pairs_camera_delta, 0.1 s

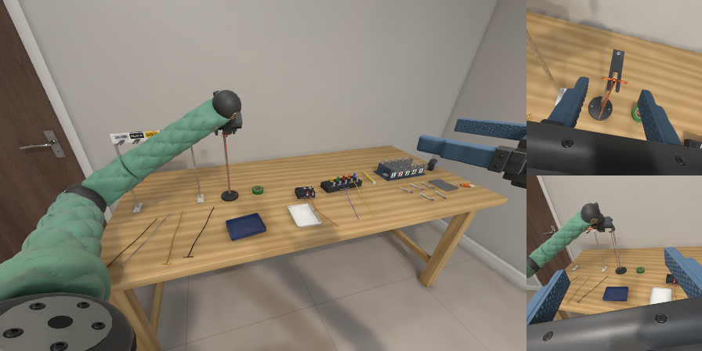R 267 -59 305, -55 -34 77, 83 -31 46, 110. L -153 -177 856, -20 19 96, 97 -12 23, 58. Camera 629, 0 -87 -49

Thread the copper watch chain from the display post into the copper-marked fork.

R: position x=+1 y=+0 z=+0 rotation rx=+0.1 ry=+0.0 rz=+0.0 | L: position x=+0 y=+0 z=+3 rotation rx=-0.5 ry=-0.3 rz=-0.6
